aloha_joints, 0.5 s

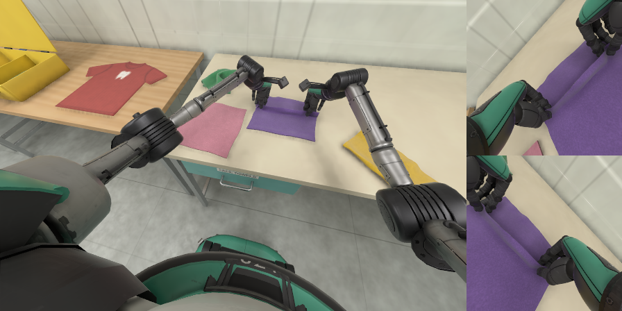R joints 55 13 -30 66 25 -67 10, 688 -137 825, 0 0 -100, 98 19 0, 2, tips 15 37 125, 21 53 126, 2 54 126, -12 48 122, -28 49 110. L joints 67 11 -52 56 36 -60 20, 695 48 824, 0 -1 -100, -96 27 0, 0, tips 16 -39 125, 22 -54 127, 3 -53 125, -12 -47 121, -28 -49 110. Torso joints 227. Base. Head 14 49. Camera 136 19 1265, 53 16 -84, 24 -97 -4
[1.168, 0.184, -0.900, 0.981, 0.621, -1.048, 0.344, 0.00, 0.016, -0.039, 0.125, 0.022, -0.054, 0.127, 0.003, -0.053, 0.125, -0.012, -0.047, 0.121, -0.028, -0.049, 0.110, 0.963, 0.234, -0.520, 1.153, 0.429, -1.172, 0.182, 0.02, 0.015, 0.037, 0.125, 0.021, 0.053, 0.126, 0.002, 0.054, 0.126, -0.012, 0.048, 0.122, -0.028, 0.049, 0.110, 0.227, 0.000, 0.000, 0.000, 0.248, 0.849]

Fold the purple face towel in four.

[1.202, 0.216, -0.872, 1.087, 0.618, -1.135, 0.367, 0.00, 0.020, -0.076, 0.105, 0.019, -0.030, 0.115, 0.004, -0.042, 0.120, -0.012, -0.047, 0.121, -0.028, -0.049, 0.110, 0.993, 0.255, -0.499, 1.251, 0.433, -1.257, 0.196, 0.00, 0.020, 0.074, 0.106, 0.019, 0.031, 0.116, 0.004, 0.043, 0.120, -0.012, 0.048, 0.122, -0.027, 0.050, 0.110, 0.228, 0.000, 0.000, 0.000, 0.248, 0.849]
